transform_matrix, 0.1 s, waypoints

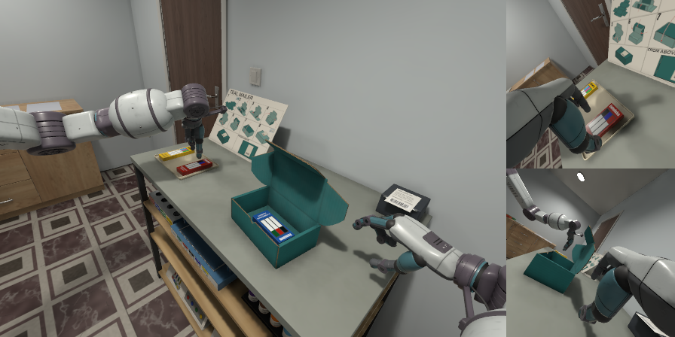R 834 -280 99, 14 65 -75, 16 73 67, 45, tips 21 13 153, 21 103 155, 9 54 93. L 777 409 103, 1 -1 -100, -22 -98 1, 39, tips 21 -17 153, 21 -98 154, 9 -54 93. Base. Camera 346 -378 509, 61 63 -48, 74 -67 5
right matrix: -0.978 0.159 0.137 0.834 0.210 0.729 0.652 -0.280 0.004 0.666 -0.746 0.099; gripper: 0.045; thumb: 0.021 0.013 0.153; index: 0.021 0.103 0.155; middle: 0.009 0.054 0.093
left matrix: 0.976 -0.217 0.007 0.777 -0.217 -0.976 -0.014 0.409 0.010 0.012 -1.000 0.103; gripper: 0.039; thumb: 0.021 -0.017 0.153; index: 0.021 -0.098 0.154; middle: 0.009 -0.054 0.093
base: 0.000 0.000 0.000

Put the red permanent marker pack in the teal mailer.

right matrix: -0.977 0.161 0.139 0.834 0.213 0.732 0.647 -0.280 0.002 0.662 -0.749 0.101; index: 0.021 0.104 0.155
left matrix: 1.000 -0.027 0.003 0.780 -0.027 -1.000 -0.006 0.432 0.003 0.006 -1.000 0.102; index: 0.021 -0.099 0.154; middle: 0.009 -0.054 0.092
base: 0.000 0.000 -0.001
